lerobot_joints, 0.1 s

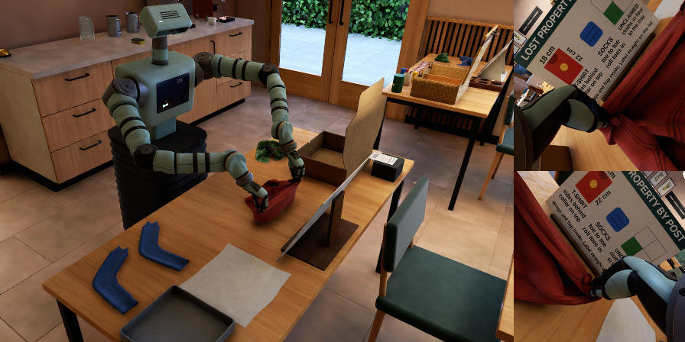R joints 61 37 -53 75 60 -68 58, 636 -141 109, 0 1 -100, 98 18 1, 0, tips 12 35 105, 19 43 106, 3 44 107. L joints 93 39 -109 74 70 -38 82, 634 120 108, 0 -1 -100, -98 18 0, 0, tips 10 -33 105, 18 -41 105, 3 -44 108. Torso joints 252. Base. Camera 1300 -1157 968, -48 72 -50, 82 57 2
{"right_j1.pos": 60.9, "right_j2.pos": 36.8, "right_j3.pos": -53.3, "right_j4.pos": 74.7, "right_j5.pos": 59.7, "right_j6.pos": -67.6, "right_j7.pos": 58.5, "right_grip.pos": 0, "right_thumb_x.pos": 11.8, "right_thumb_y.pos": 35.3, "right_thumb_z.pos": 105.3, "right_index_x.pos": 18.9, "right_index_y.pos": 42.5, "right_index_z.pos": 105.7, "right_middle_x.pos": 2.8, "right_middle_y.pos": 44.2, "right_middle_z.pos": 106.8, "left_j1.pos": 93.0, "left_j2.pos": 38.9, "left_j3.pos": -109.5, "left_j4.pos": 74.5, "left_j5.pos": 70.1, "left_j6.pos": -38.1, "left_j7.pos": 81.9, "left_grip.pos": 0, "left_thumb_x.pos": 9.5, "left_thumb_y.pos": -33.5, "left_thumb_z.pos": 104.6, "left_index_x.pos": 17.9, "left_index_y.pos": -40.6, "left_index_z.pos": 105.0, "left_middle_x.pos": 3.3, "left_middle_y.pos": -44.2, "left_middle_z.pos": 108.2, "t1.pos": 251.7, "forward.pos": 0.0, "left.pos": 0.0, "turn_left.pos": 0.0}

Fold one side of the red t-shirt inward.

{"right_j1.pos": 60.8, "right_j2.pos": 35.4, "right_j3.pos": -53.8, "right_j4.pos": 72.3, "right_j5.pos": 58.3, "right_j6.pos": -66.3, "right_j7.pos": 57.7, "right_grip.pos": 0, "right_thumb_x.pos": 18.0, "right_thumb_y.pos": 73.1, "right_thumb_z.pos": 82.9, "right_index_x.pos": 14.4, "right_index_y.pos": 16.1, "right_index_z.pos": 90.5, "right_middle_x.pos": 4.3, "right_middle_y.pos": 29.9, "right_middle_z.pos": 98.3, "left_j1.pos": 91.7, "left_j2.pos": 37.0, "left_j3.pos": -109.4, "left_j4.pos": 71.9, "left_j5.pos": 69.5, "left_j6.pos": -38.1, "left_j7.pos": 82.0, "left_grip.pos": 0, "left_thumb_x.pos": 17.8, "left_thumb_y.pos": -68.8, "left_thumb_z.pos": 83.7, "left_index_x.pos": 15.0, "left_index_y.pos": -18.0, "left_index_z.pos": 91.5, "left_middle_x.pos": 4.9, "left_middle_y.pos": -25.8, "left_middle_z.pos": 97.1, "t1.pos": 251.7, "forward.pos": 0.0, "left.pos": -0.1, "turn_left.pos": 0.0}
